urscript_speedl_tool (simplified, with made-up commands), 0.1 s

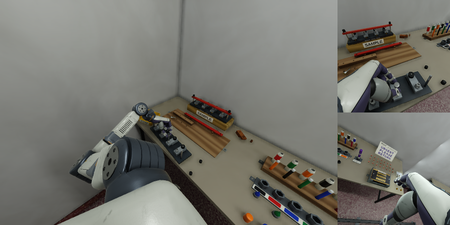R 461 175 -431, 0 100 0, 92 0 40, 96, tips 15 -12 123, 21 106 124, 4 106 125, -13 107 122, -28 104 102. L -3 502 467, 31 85 -43, -81 0 -59, 3, tips 16 -34 125, 16 -59 125, 6 -45 63, -11 -43 56, -22 -42 51. Base. Head 67 36. Camera 609, 0 59 81, 100 0 0

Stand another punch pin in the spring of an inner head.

right: speedl(in_tool([0.000, 0.000, 0.000, 0.00, 0.00, 0.00]), a=5)
right: rq_move(0)
right: set_thumb([0.000, 0.000, 0.000])
right: set_index([0.000, 0.000, 0.000])
right: set_middle([0.000, 0.000, 0.000])
right: set_ring([0.000, 0.000, 0.000])
right: set_little([0.000, 0.000, 0.000])
left: speedl(in_tool([-0.009, -0.002, 0.007, 0.00, 0.00, 0.00]), a=5)
left: rq_move(255)
left: set_thumb([0.000, 0.000, 0.000])
left: set_index([0.000, 0.000, 0.000])
left: set_middle([0.000, 0.000, 0.000])
left: set_ring([0.000, 0.000, 0.000])
left: set_little([0.000, 0.000, 0.000])
set_base([0.000, 0.000, 0.00])
set_head([0.00, 0.00])
